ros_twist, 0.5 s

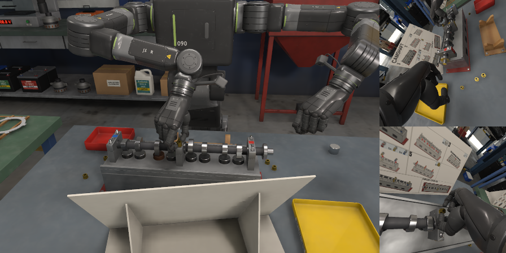R 473 5 162, 0 1 -100, 92 -38 -1, 9, tips 18 29 106, 18 64 108, 6 44 74, -10 40 66, -21 39 60. L 404 358 180, 0 0 -100, -51 86 0, 12, tips 17 -28 106, 17 -66 108, 6 -44 74, -10 -41 66, -21 -39 59. Base. Camera 1079 128 582, -86 -13 -50, -13 99 -2

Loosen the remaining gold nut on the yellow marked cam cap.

right_twist: {linear: {x: -0.005, y: 0.004, z: 0.001}, angular: {x: -0.01, y: -0.01, z: -1.97}}
right_gripper: {position: 0.009}
right_thumb: {thumb_x: 0.000, thumb_y: 0.000, thumb_z: 0.000}
right_index: {index_x: 0.000, index_y: 0.000, index_z: 0.000}
right_middle: {middle_x: 0.000, middle_y: 0.000, middle_z: 0.000}
right_ring: {ring_x: 0.000, ring_y: 0.000, ring_z: 0.000}
right_little: {little_x: 0.000, little_y: 0.000, little_z: 0.000}
left_twist: {linear: {x: 0.000, y: 0.000, z: 0.000}, angular: {x: 0.00, y: 0.00, z: 0.00}}
left_gripper: {position: 0.011}
left_thumb: {thumb_x: 0.000, thumb_y: 0.000, thumb_z: 0.000}
left_index: {index_x: 0.000, index_y: 0.000, index_z: 0.000}
left_middle: {middle_x: 0.000, middle_y: 0.000, middle_z: 0.000}
left_ring: {ring_x: 0.000, ring_y: 0.000, ring_z: 0.000}
left_little: {little_x: 0.000, little_y: 0.000, little_z: 0.000}
cmd_vel: {linear: {x: 0.000, y: 0.000}, angular: {z: 0.000}}
